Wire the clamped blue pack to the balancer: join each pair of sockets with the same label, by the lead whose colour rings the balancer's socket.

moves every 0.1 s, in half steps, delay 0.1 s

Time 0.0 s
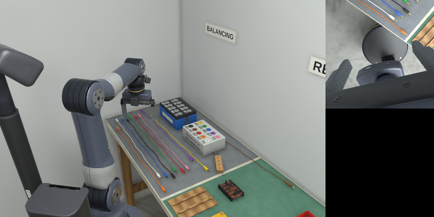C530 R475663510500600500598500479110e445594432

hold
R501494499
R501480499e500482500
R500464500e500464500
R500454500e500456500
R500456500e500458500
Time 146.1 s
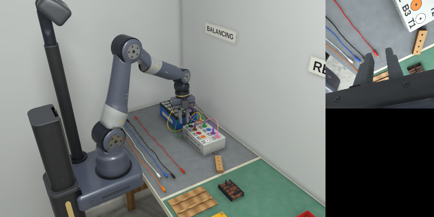C530 R523695549505598480598500522023e467588518

R458530447465488491500
R464542454465488491500
R472554461466488489500
R480562469466488489500
R488570476464488488500
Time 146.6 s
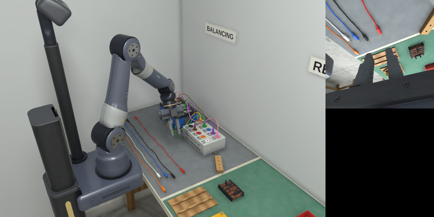C530 R513704536518585451594499533023e466590525

R493574484466488487500
R498572489471490487500
R501564492475490488500
R502554494480492490500
R501544496484494492500
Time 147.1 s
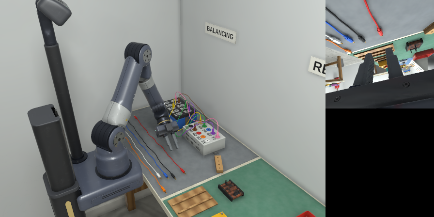C530 R512723532533565431590500543023e476606549

R501530496490496494500
R499512497
hold
hold
hold
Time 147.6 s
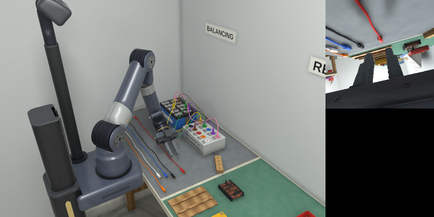C530 R512730532538557427589500546023e478615558

R517512466500500500496
R535526436500500500494
R537534431
R531534441502498501500
R519530462
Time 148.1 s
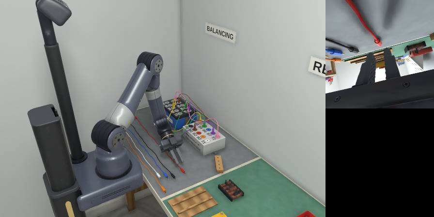C530 R518736520537557427589500546017e487618555

R510528480
R503524493
R500522496
R500512500
hold
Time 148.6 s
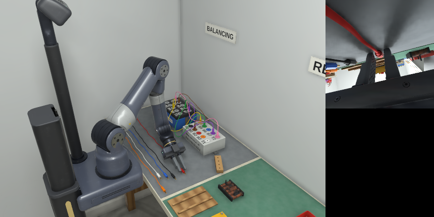C530 R520741516538557427589500546017e493624555

hold
R500504500502500501482
R500502500
R501500498
hold
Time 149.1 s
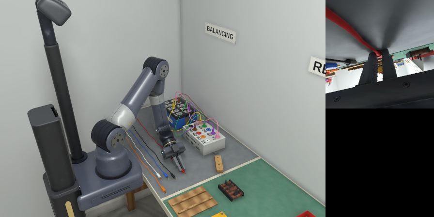C530 R520741517538557427589500546010e493624555

hold
hold
hold
R499482497
R498460499502500501500
R499440502510504506500
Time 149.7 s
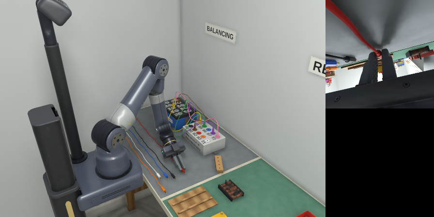C530 R520739517538558428589500546010e493623554

R499428502520508510500
R500426506527510513500
R500428511531512514500
R504432519533512515500
R508436524532512512500
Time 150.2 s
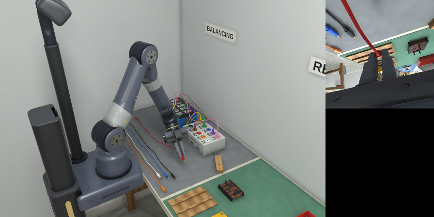C530 R520722518527573438592500540010e482600535

R510440530532512512500
R512444530534512513500
R515448534534512511500
R517452539532512510500
R518454541532512510500
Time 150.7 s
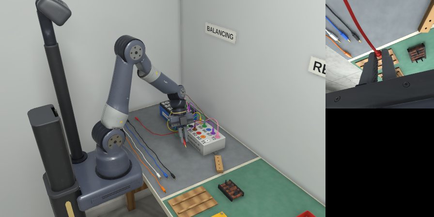C530 R523705527511593464596500528010e470589518

R520458544533512508500
R523462547534512507500
R525466552534512507500
R528472556534512507500
R530476556536512505500
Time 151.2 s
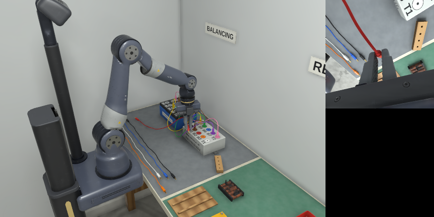C530 R529695541501600493599500517010e468587512

R531480559536512505500
R533484560535512505500
R535492565535512503500
R535500565536512501500
R535512565536512501500
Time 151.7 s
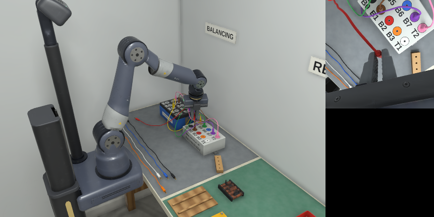C530 R538691558498596526600500506010e474589513

R535526560534512500500
R526548549534512500500
R518566532534512500500
R508574514522508498500
R501570503510504497500
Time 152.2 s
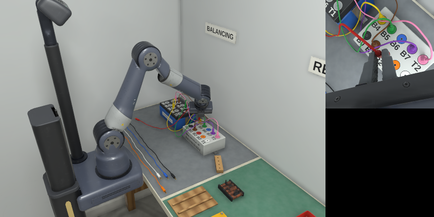C530 R546703571502584555600501496010e486595516

R498558499
R497544497
R497524497
hold
hold
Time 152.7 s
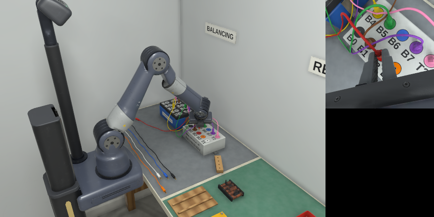C530 R546715571503583556600500495010e494601519

R498498499
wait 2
R497510501
R497520501502500501500
R499520502
R500514500
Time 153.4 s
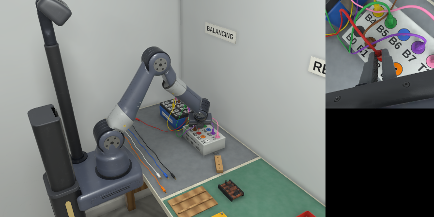C530 R545716571503583556600500495010e495602519

R498514499
R498512499
hold
hold
R498508499
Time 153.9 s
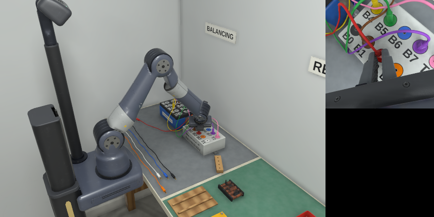C530 R546720572503582557600500495010e497604520

R500516500
R500524500498500499500
R499526502
R499528502496500500500
R499532502
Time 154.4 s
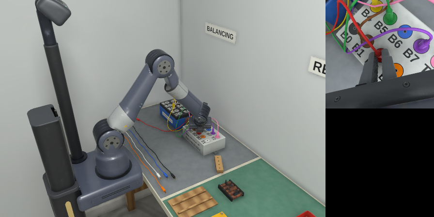C530 R546722572503582557600500495010e499605521

R499526502
hold
hold
R500510500497500501500
R500498500500500500500
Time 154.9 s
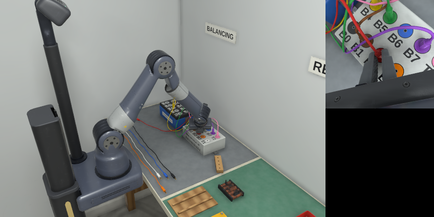C530 R546723572503582557600500495010e500606521

R500496500
hold
hold
R500496500500500500510
hold
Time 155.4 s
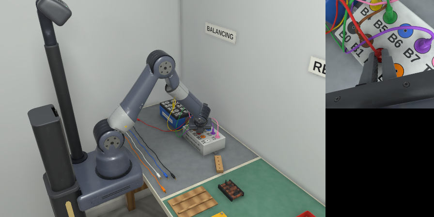C530 R546723572503582557600500495011e499606521

hold
hold
R498474493
R498432482
R497400480499504502500
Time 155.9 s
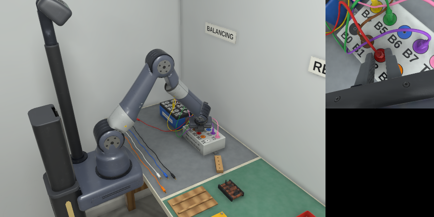C530 R546719571503582557600500495020e498605520

R494394487497508507500
R487406501495514513500
R475424516492520521500
R459446529490524526500
R448468540489524528500
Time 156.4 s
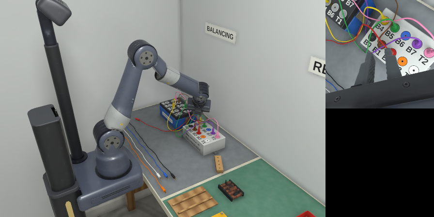C530 R543696570501584554598509485020e482593515

R443484542492526527500
R440494544492526527500
R442500540490526526500
R446502541489526528500
R446502541489526528500
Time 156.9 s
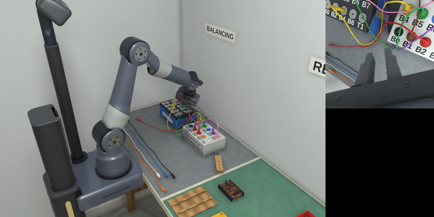C530 R527692583490588546585531458020e475591519

R446502539489526528500
R447500537492526527503
R447500537492526527500
R447502537490526526500
R447502537489526528500
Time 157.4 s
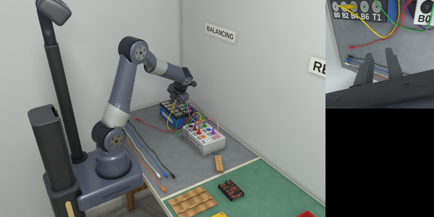C530 R513693594479589541562545436023e473592524

R447500537491526529500
R450500536492526527500
R449500538490526526500
R451500537490524526500
R450498536492526527500
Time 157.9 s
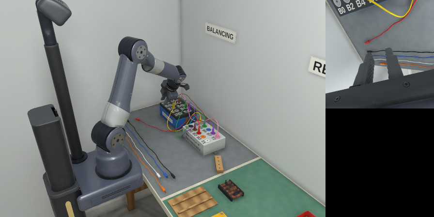C530 R500693604468586539535550421023e472594531

R450498536492526527500
R449500538490526526500
R451500539490526526500
R449500538490526526500
R450504536490526526500
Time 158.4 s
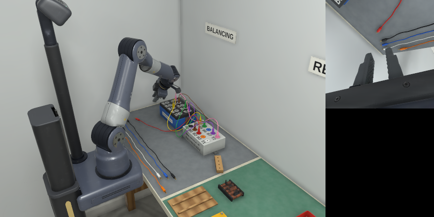C530 R485694616456580541499545411023e471596537

R451512537491526529500
R454520536492526527500
R460532532490524526500
R467544526490526526500
R476556519492526527500
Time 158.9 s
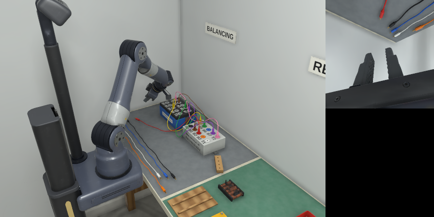C530 R473700626447572545468532411023e471600545

R486562509492526527500
R492568503490526526500
R497568501490526526500
R498568499491524524500
R501564498491522522500
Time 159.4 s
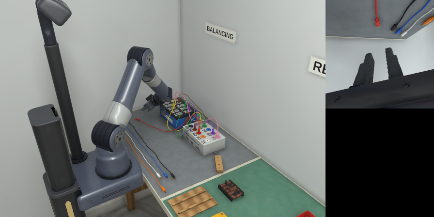C530 R470718628442562553441513420023e477611555

R501554498494518517500
R501544498495516513500
R499530497496510509500
hold
hold
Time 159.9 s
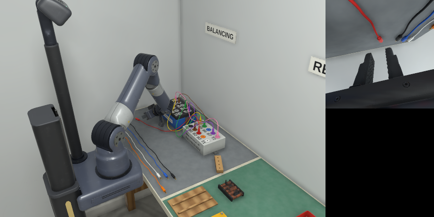C530 R470730629442558557430500429023e482621561

hold
R474510522500500500496
R448524546500498500495
R442530551
R454530540502498501500
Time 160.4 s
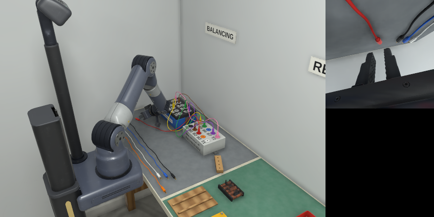C530 R465733634441558557430500428018e479625566

R470528527
R484528513
R492524503
R498520499
R501510498
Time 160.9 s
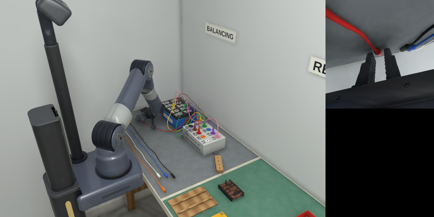C530 R457741641440557557431500428018e476632572

R501504496
hold
hold
R501502498498500499482
R501500498
hold
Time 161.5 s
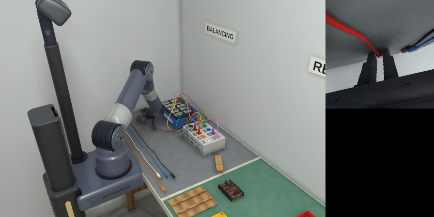C530 R458742641440557557431500428011e476633573

hold
hold
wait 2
R500478496
R500456496499500497500
R500436494492496488500
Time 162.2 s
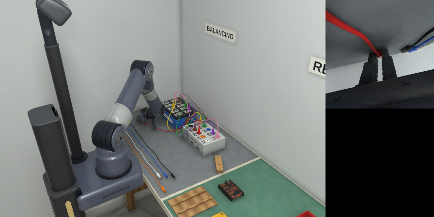C530 R457740641440557557431500428010e476632572

R500428494482492480500
R502426494477490476500
R505432493476488474500
R509434493477488472500
R511438494477488470500
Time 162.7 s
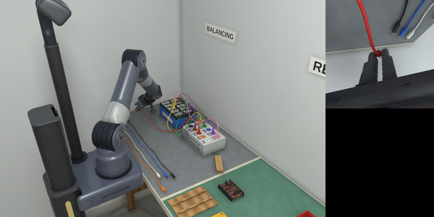C530 R458724640447572545435500424010e468615564

R517440494478490468500
R521444495477490470500
R527446496477490470500
R533448498478488468500
R539450498481488467500
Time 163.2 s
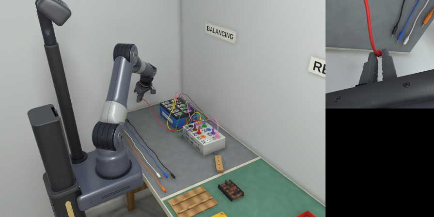C530 R463707639469593520444500417010e460607559

R543456499481490467500
R549460500481490467500
R555464502482488468500
R561470504482488468500
R562476505483490466500
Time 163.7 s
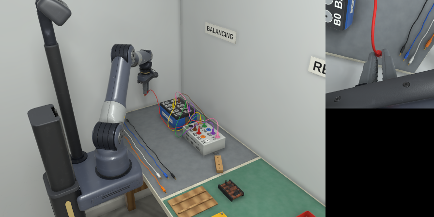C530 R476695639498600501453500412010e457609561

R566482506483490466500
R571486506485488466500
R573492506486488465500
R574500507486490463500
R572518508488490465500
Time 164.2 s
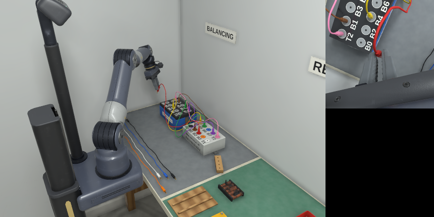C530 R493691641526596489461500408010e458617568

R564536507489490468500
R541556505492492476500
R519566501497494486500
R505560498
R501544498
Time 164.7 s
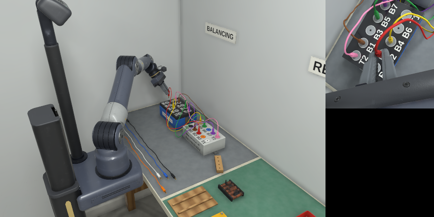C530 R508702644553583482469500405010e459628575

R499524497
hold
hold
hold
R499498497
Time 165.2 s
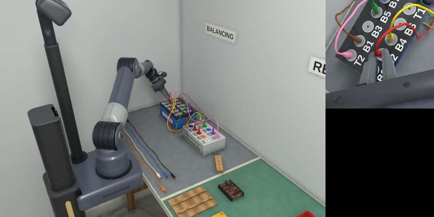C530 R509708644553583483469500405010e459630576

R501504498499500497500
R505514498
R505520498497500497500
R503516497
R499512497
R500510496
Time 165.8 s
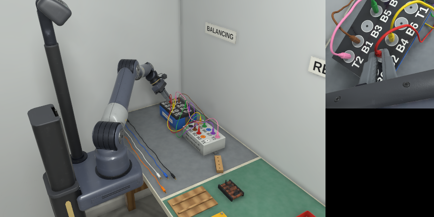C530 R509712644555582481469499405010e459633578

R500510496
hold
hold
hold
R499506497
R499514497
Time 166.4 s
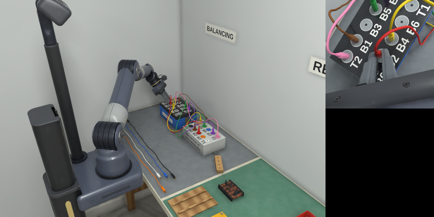C530 R509714644555581482470499405010e459633578

R501522496501500503500
R501528496
R501528496500500504500
R501532496500500504500
R501530496
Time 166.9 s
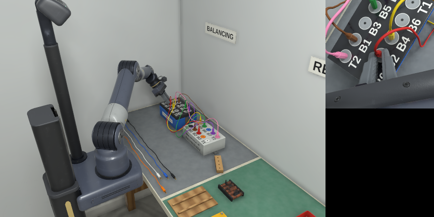C530 R509716644555581482469500405010e460635579

hold
hold
R500510496499500504500
R500498496497500501500
R499496497
R499496497500500500500
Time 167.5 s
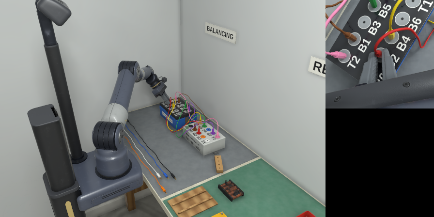C530 R509717644555581482469500405010e460635579

hold
hold
R499496497500500500510
hold
hold
hold
